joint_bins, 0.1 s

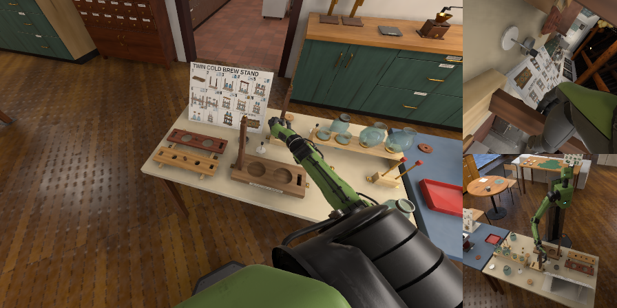R joints 2 41 75 8 -47, 589 -507 123, 74 -66 -8, 67 75 0, 38, tips 15 20 125, 23 73 125, 6 73 126, -10 40 66. Torso joints 667. Base. Head -25 52. Camera 118 -32 685, 56 -26 -79, -42 -91 0

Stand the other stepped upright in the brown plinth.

128 128 128 128 128 70 129 140 128 126 124 129 126 123 129 128 128 128 128 128 128 128 128 128
